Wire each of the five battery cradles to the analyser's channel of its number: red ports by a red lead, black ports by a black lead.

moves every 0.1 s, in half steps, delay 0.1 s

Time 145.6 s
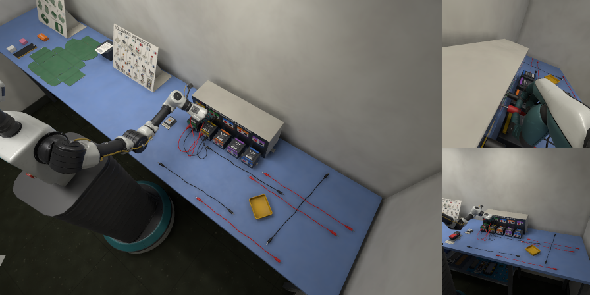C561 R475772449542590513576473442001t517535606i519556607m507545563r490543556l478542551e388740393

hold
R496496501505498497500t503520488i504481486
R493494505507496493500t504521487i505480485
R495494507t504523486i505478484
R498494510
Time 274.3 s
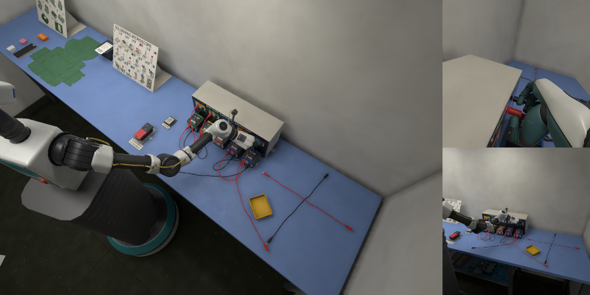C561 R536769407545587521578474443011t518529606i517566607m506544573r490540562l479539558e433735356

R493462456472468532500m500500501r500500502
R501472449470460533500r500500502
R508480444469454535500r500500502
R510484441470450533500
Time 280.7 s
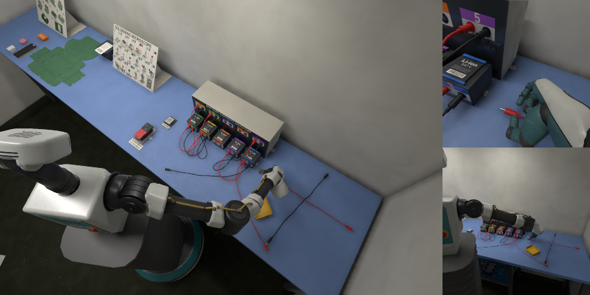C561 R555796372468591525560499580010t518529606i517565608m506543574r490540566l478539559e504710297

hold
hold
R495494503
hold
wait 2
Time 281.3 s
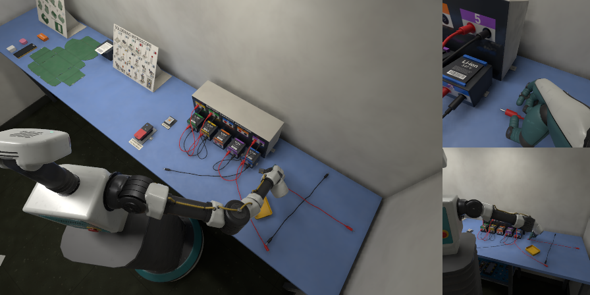C561 R555796373467591525560500580010t518529606i517565608m506543574r490540566l478539559e504710297

R500512502
R501526506498502500500
R497534506
R497526504
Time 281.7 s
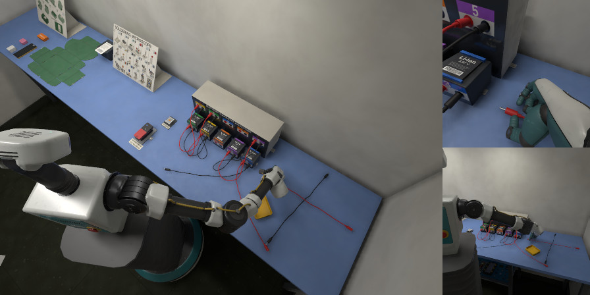C561 R555801374467591524561500579010t518529606i517565608m506543574r490540566l478539559e501717299

R496514501
hold
hold
Rt500505500i501495500
hold
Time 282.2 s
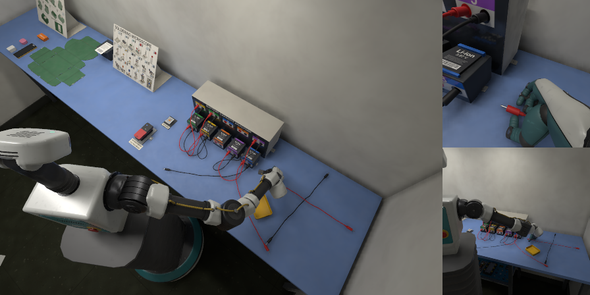C561 R555803374467591524561500580010t518529606i517565608m506543574r490540566l478539559e500720301

R496496499
Ri500495500
Ri500495500
Rt499502500
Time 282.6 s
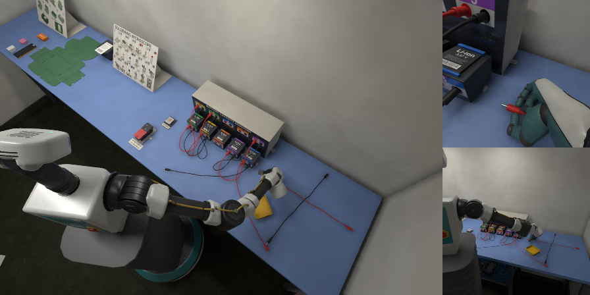C561 R555803374467591524561500579003t518533606i518560608m506543574r490540566l478539559e500720301

Rt500501499i500498499
Rt501508495i502493495m500500497r500500498l501501498
Rt502514492i503487491r500500497
Rt501510495i502490494m500500497l501500497
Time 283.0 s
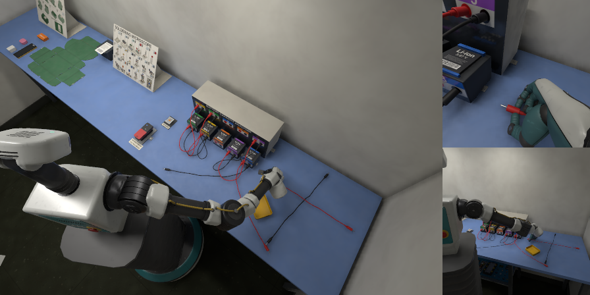C561 R555803374467591524561500579001t518535605i519557607m506543573r490540565l479539558e500720301

R498492500t501504498i501495498m500500497r500500497l500500498
R504478501m500500497r500500497l500500498
R512458500498502500500m500500497l500500498
R526434501t501506498i501493497m500500497r500500497l501501498
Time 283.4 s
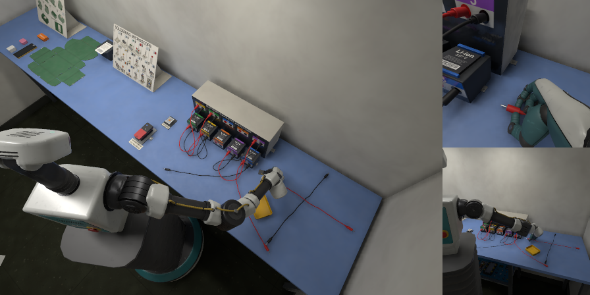C561 R556801374467591524561500579001t518535605i519557607m507543569r490540561l479540555e501717300

R538414503500508502500
R550400515506520511500t500507498i501492497m500500497r500501497l500501498
R556394526517534519500
R566398532527544519500
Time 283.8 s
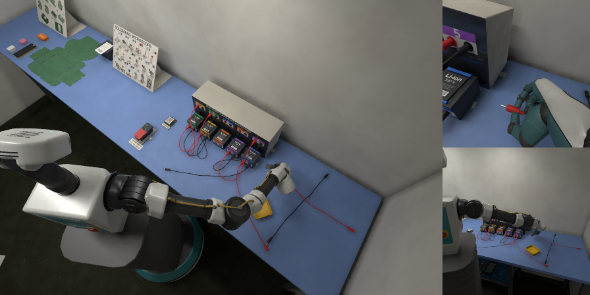C561 R564787375467590527566502575001t518535606i519557608m507543566r490540559l479541553e505709301

R572404529534548514500t501507497m500501498r500501498l500501498
R575410523537548509500
R580408520538550503500
R577406513536546500500t501508496i501492495m500501499r499501499
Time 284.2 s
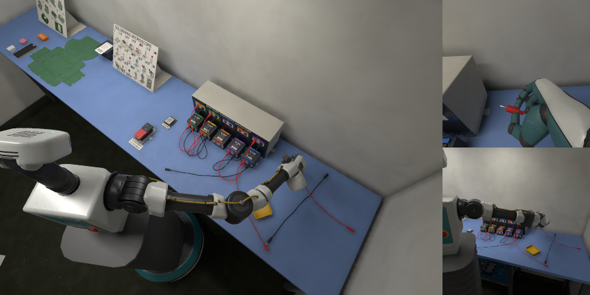C561 R579767382470577556586496550001t518535606i519557608m507544563r490542557l478542551e507703304

R574402509539542499500t501510495i501490494
R567398501538538501500t502512494i502489493r499501500
R561394500538536503500t502510495i502491495r500501500
R553388499538530505500t501509496
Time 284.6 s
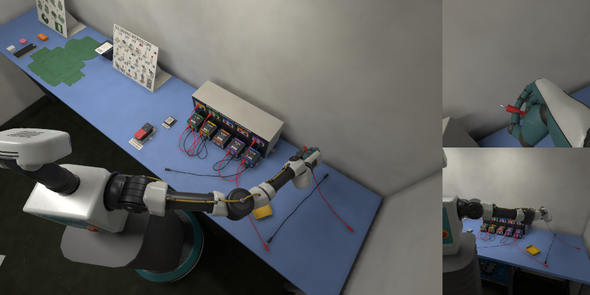C561 R596748385491558581597488520001t518535606i519557608m507545563r490542556l478542551e508700306

R545388498540526505500t501508496i498492495
R536380502540520505500t502507497i500493496
R525380508538514505500
R511378520536508502500
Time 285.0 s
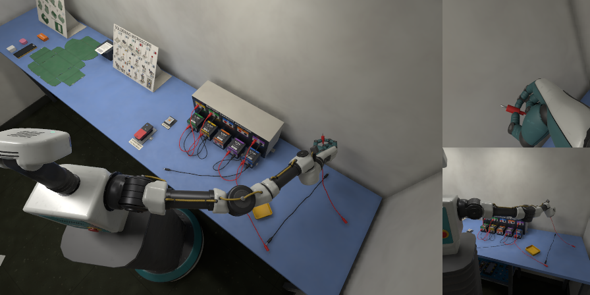C561 R609721387506531595599490497001t518535606i519557608m507545563r490543556l478542551e509695308

R492382533532500502500t501508496i501492496
R466398555526488502500i501493496
R441422571519476505500
R419448581510464510500t501510495i502491494
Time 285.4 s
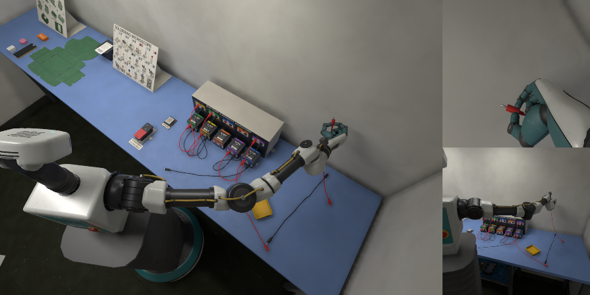C561 R607699395502511599600493499001t518535606i519557608m507545563r490543556l478542551e509693311

R405464579500456510500t501512494i502489493
R393476567492448511500t502513493i503488492
R386480551488446512500t502515492i503487492
R378482536484442511500t502516491i503485491
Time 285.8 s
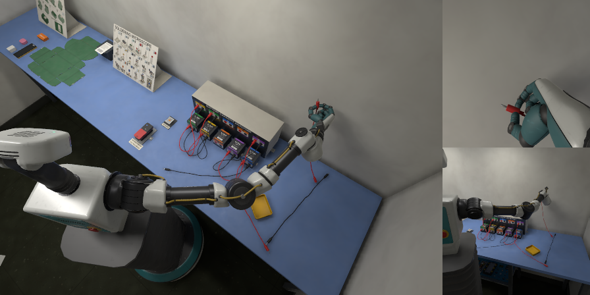C561 R588693410470510595595502530001t518535606i519556607m507545563r490543556l478542551e509694314

R375484521482440509500
R371486504482438509500
R374486490480440509500
R377484474481438507500
